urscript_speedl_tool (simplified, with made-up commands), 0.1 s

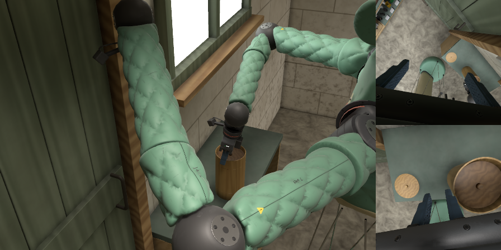R 101 976 1235, -20 98 7, 30 0 95, 28. L -128 504 873, 0 100 0, -10 0 99, 110. Camera 1220, -2 55 83, 100 4 0

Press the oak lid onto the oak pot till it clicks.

right: speedl(in_tool([-0.009, -0.166, 0.142, 0.02, -0.27, -0.10]), a=5)
right: rq_move(191)
left: speedl(in_tool([-0.006, -0.001, -0.003, 0.00, 0.00, 0.00]), a=5)
left: rq_move(0)
